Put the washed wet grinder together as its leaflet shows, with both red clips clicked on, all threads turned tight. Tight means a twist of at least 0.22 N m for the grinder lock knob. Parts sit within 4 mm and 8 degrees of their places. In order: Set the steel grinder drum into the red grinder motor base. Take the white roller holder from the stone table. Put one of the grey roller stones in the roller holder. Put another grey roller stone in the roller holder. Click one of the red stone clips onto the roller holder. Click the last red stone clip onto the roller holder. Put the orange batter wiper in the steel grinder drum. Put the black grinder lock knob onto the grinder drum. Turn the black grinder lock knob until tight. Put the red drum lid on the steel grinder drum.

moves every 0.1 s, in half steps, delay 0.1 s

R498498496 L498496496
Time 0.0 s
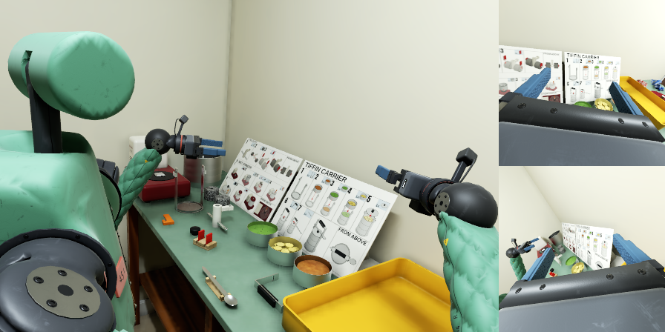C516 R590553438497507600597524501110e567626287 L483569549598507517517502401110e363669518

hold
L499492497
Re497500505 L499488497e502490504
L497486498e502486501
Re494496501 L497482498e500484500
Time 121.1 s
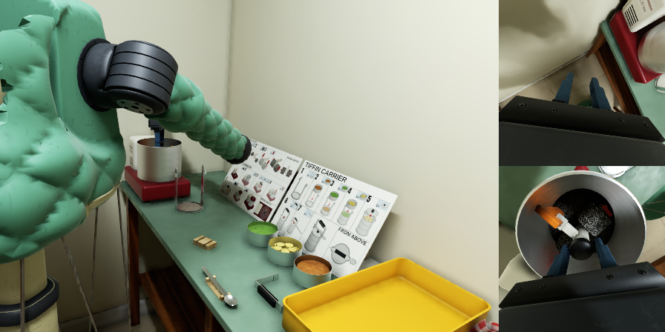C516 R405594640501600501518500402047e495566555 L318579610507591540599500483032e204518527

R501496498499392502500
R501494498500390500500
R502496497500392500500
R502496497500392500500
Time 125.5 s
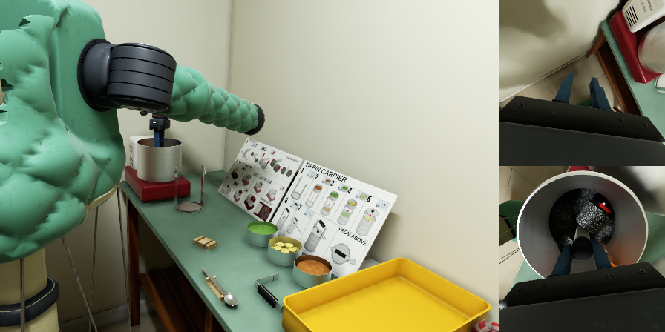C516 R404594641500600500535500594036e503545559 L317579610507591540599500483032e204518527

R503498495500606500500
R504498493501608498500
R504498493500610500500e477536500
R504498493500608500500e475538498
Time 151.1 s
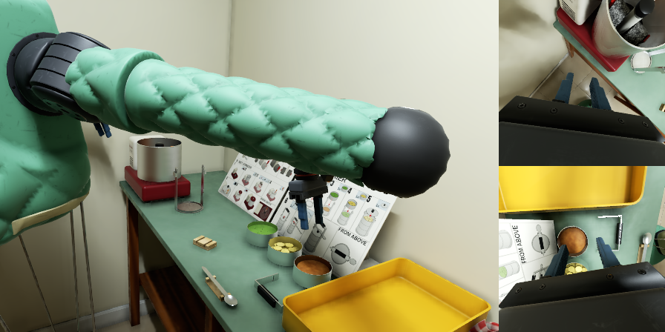C516 R555603468519596479425500434053e548520356 L356579611519591536589500454032e222518567

R562512409497508498500
R563512407498508496500
R563512407496508495500
R561510411495508497500
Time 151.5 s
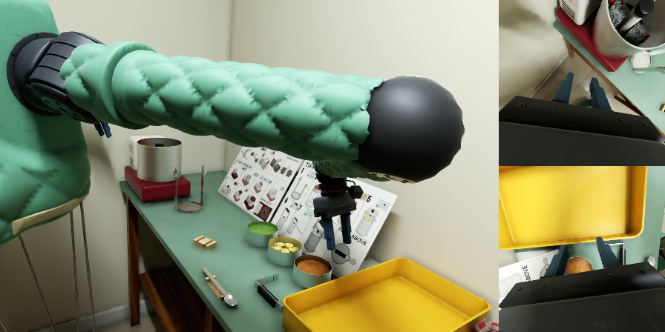C516 R568606448519595475421500439053e542511344 L356579611519591536589500454032e222518567

R562510409495508497500
R561512411495508497500
R562512409495508497500
R561512411498508496500
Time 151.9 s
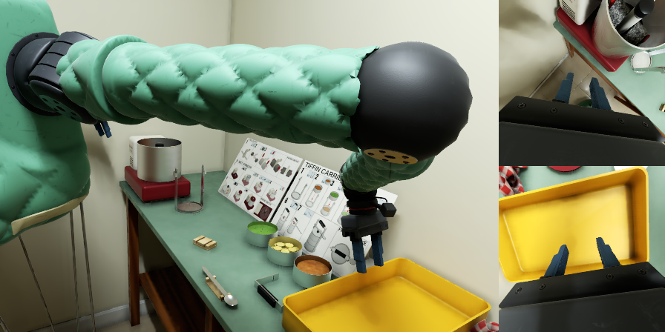C516 R582609429519594471417499444053e537504336 L357579611519591536589500454032e222518567

R563512407498508496500e483484478
R562512409495508497500
R560510412495508497500
R560512412495508497500
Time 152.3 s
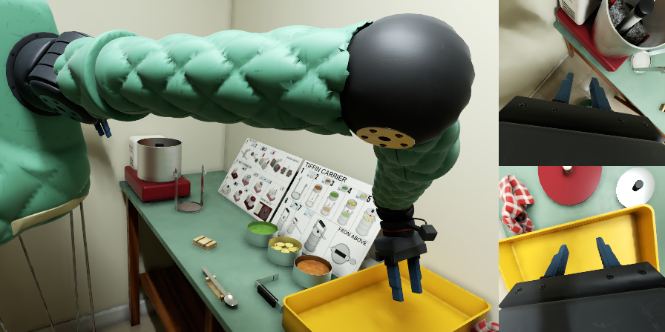C516 R597613409519592467414499449053e533499331 L357579610519591536589500454032e222518567

R562512409496508495500
R560514408496508495500
R560514408495508497500
R559516414495508497500
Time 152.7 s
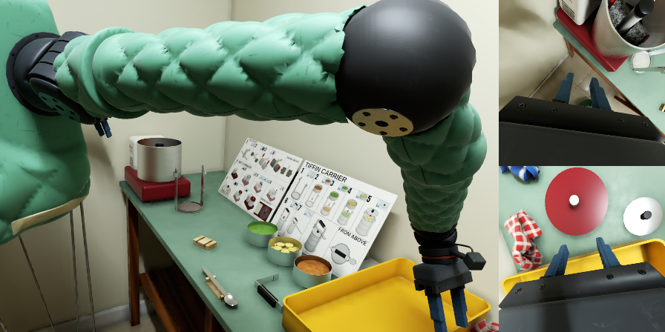C516 R611617389519591463411500455053e532497329 L357579611519591536589500454032e222518567

R560520412495508497500e507516507
R552538422497508498500e513528513
R540550436497508498500
R521536463497506498500
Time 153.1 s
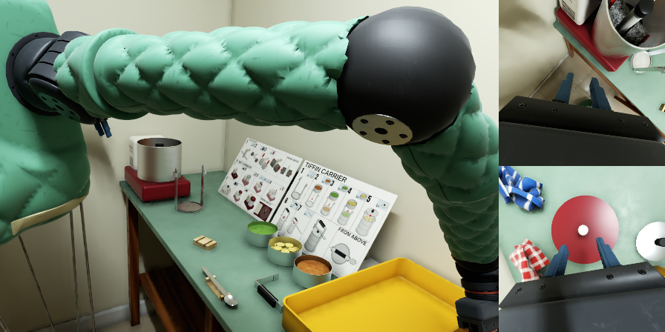C516 R623625372517590459408499461053e534501331 L357579610519591536589500454032e222518567

hold
R496496500
hold
hold
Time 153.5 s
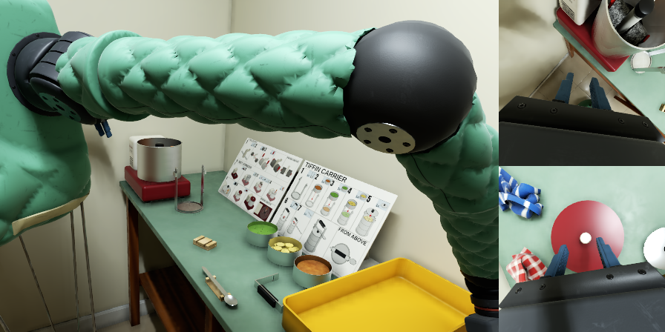C516 R623627371517589458408500462053e534501332 L357579611519591536589500454032e222518567

hold
R497496501
R496496502
hold
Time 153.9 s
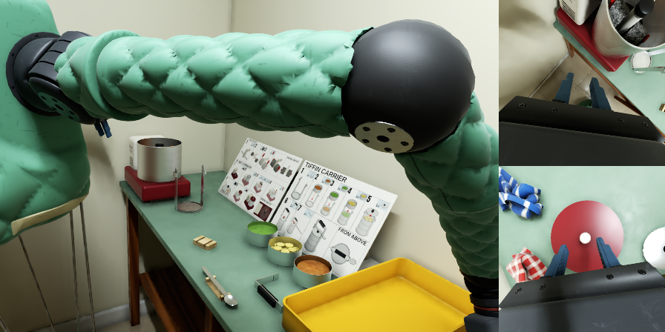C516 R623627371517589458408500462053e534501332 L357579611519591536589500454032e222518567

hold
hold
R495526490
R494556480
R496566481
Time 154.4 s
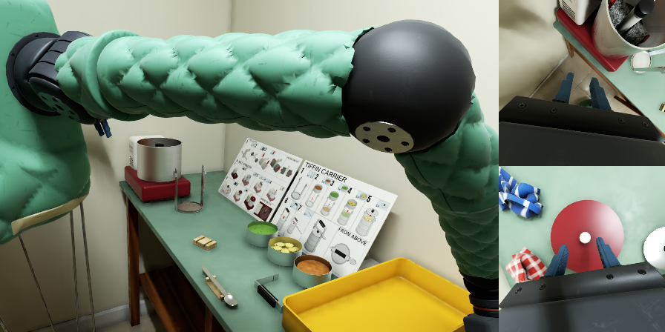C516 R623631370517589458408500462053e536503334 L356579611519591536589500454032e222518567

R501556487
R501544491
R500530493
R498512496
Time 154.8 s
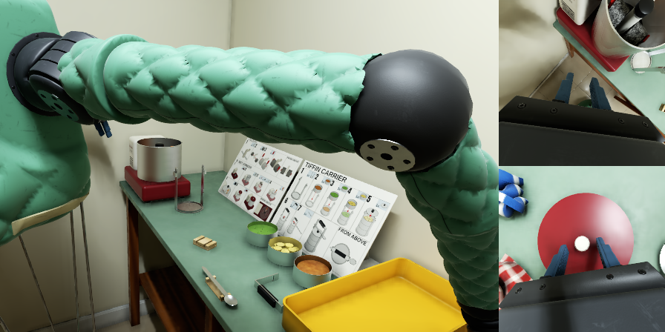C516 R623644367517589458408499462053e538508337 L357579611519591536589500454032e222518567

hold
hold
R498496499501500498460
R498496499501500498460
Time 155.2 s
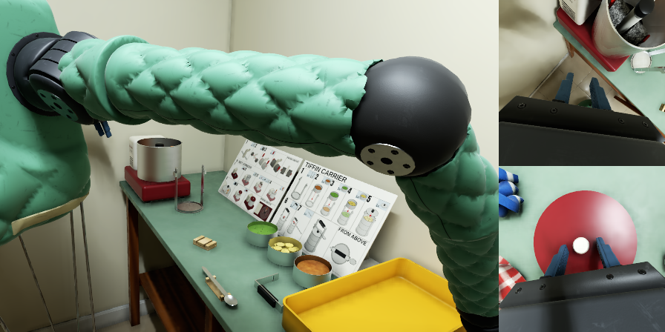C516 R623645367517589458408500462053e539508337 L356579611519591536589500454032e222518567

R498496499500500500460
hold
R497496501500500500470
hold
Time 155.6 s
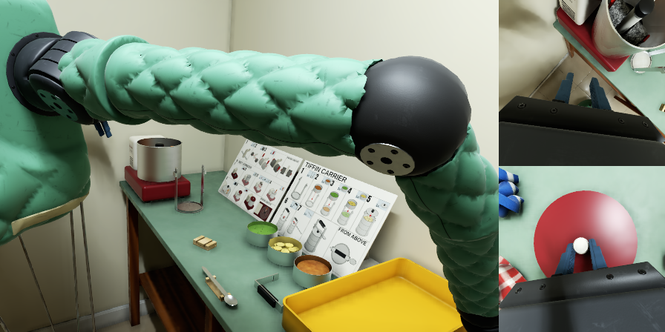C516 R623645367517589458408500462027e539508337 L357579611519591536589500454032e222518567

hold
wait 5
R498462499500496500500
R497426501500490500500
R492402505500482500500
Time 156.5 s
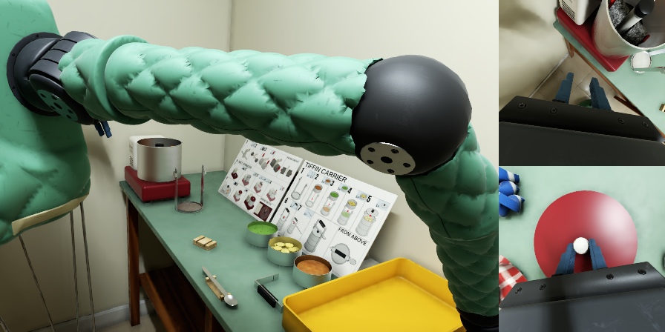C516 R624640367518589458408500460027e536504334 L357579611519591536589500454032e222518567

R484398518500476500500
R471412543500472500500e473466469
R457428568498470499500
R445448584498472499500
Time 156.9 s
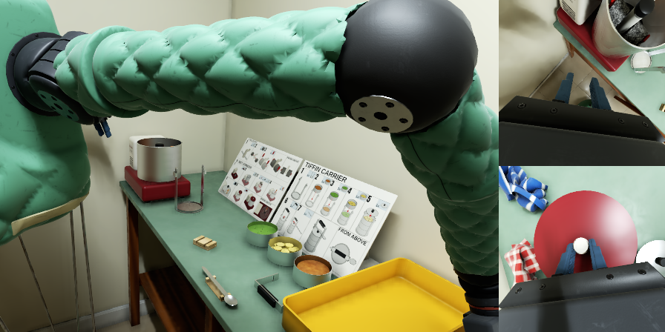C516 R619621373526589462418500443027e530494327 L356579610519591536589500454032e222518567

R439460589500472500500
R439466589502472501500
R436466590502472501500
R436468590500474500500
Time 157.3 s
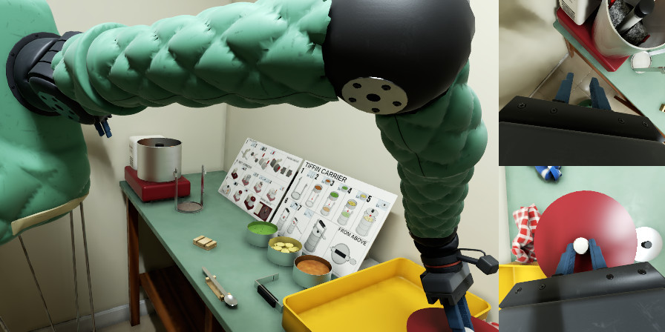C516 R607613393533589469432500427027e528491325 L357579611519591536589500454032e222518567

R436472590500474500500e509516508
R437474593500472500500e513522513
R437474593500472500500e515522514
R435474592500472500500
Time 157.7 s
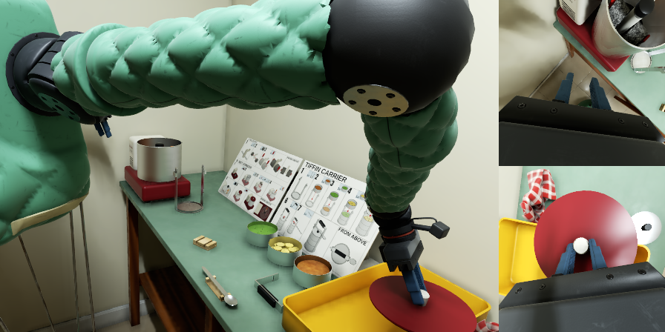C516 R593607413539589476448500415027e529494327 L357579611519591536589500454032e222518567

R438474591500474500500
R436476590500472500500
R434476593500472500500
R436478590500472500500
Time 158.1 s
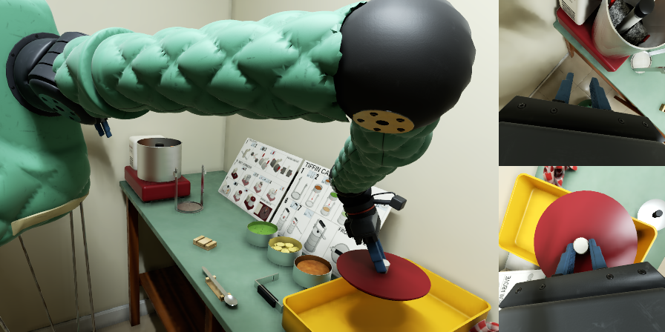C516 R580603433543589484467499406027e533498331 L357579611519591536589500454032e222518567

R434478593500472500500
R435478592500472500500
R438478591500474500500
R435478592502474501500
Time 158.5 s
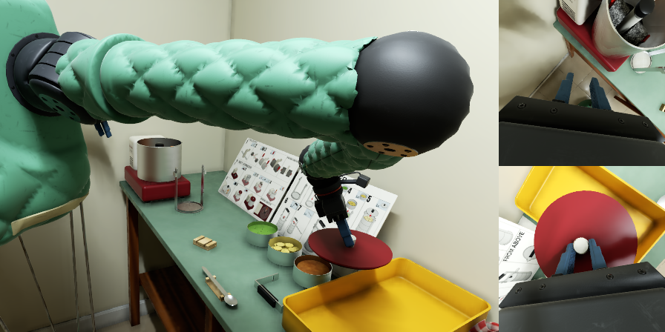C516 R566599453546589493487499401027e540507339 L357579611519591536589500454032e222518567

R434478593502472501500
R434478593500472500500
R433480592500472500500
R434480591500472500500e534554578
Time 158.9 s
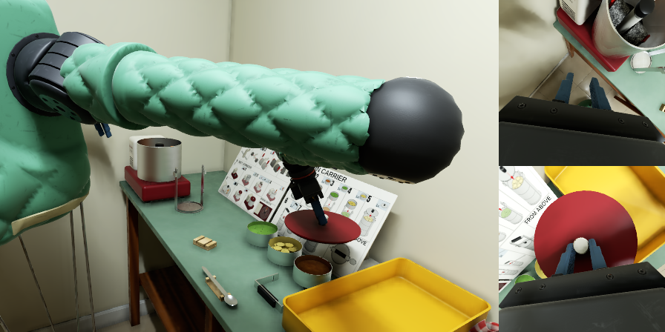C516 R552594473546589503508499400027e547518352 L356579611519591536589500454032e222518567

R435480592500472500500
R435478592501472498500
R433480592500472500500
R433480592500472500500
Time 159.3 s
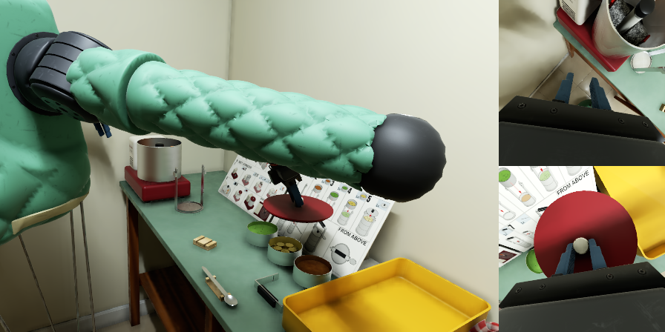C516 R538591494544589512529499404027e552529370 L356579611519591536589500454032e222518567

R434482593502472501500e519548604
R436482590502474501500e516540607
R435480589500474500500e513540607
R432480589500472500500e508538611
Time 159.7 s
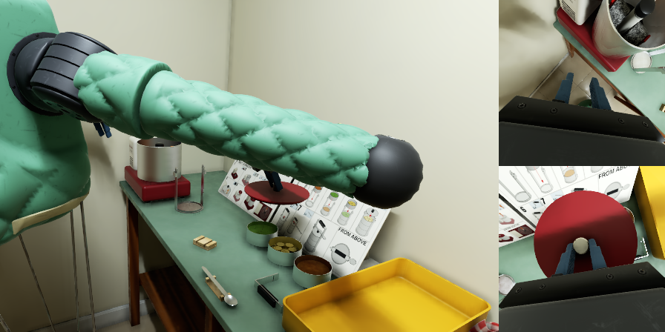C516 R526588512541589520545499411027e555536386 L356579611519591536589500454032e222518567

R434480591503472499500e502536610
R435482589503472499500e498530608
R435480589500472500500e496528608
R435482589500472500500e491522612
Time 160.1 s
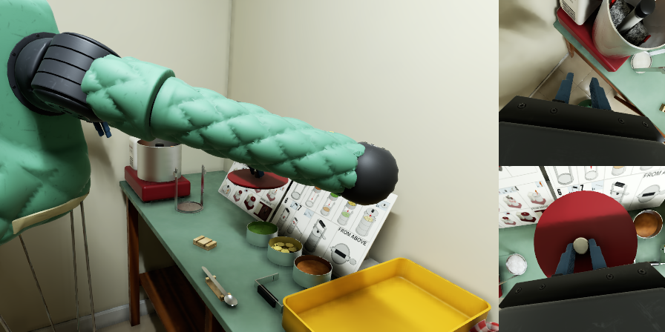C516 R509584535535589529565499424027e556545414 L356579611519591536589500454032e222518567

R435484589500472500500e488518609
R432482589502472501500e484512608
R433480588502472501500
R433480588502472501500
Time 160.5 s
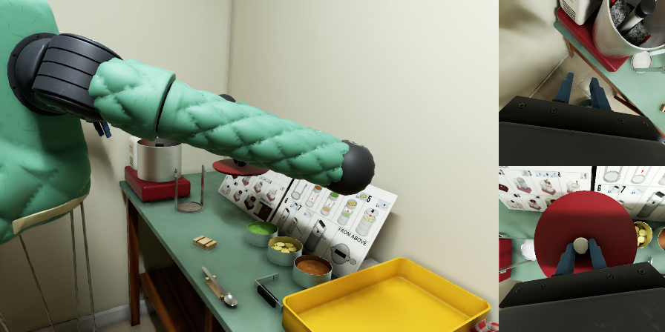C516 R495581555528589535579499439027e553547437 L356579611519591536589500454032e222518567

R433482588502472501500
R433482588500472500500
R434482586500474500500
R433482588502472501500e463498597
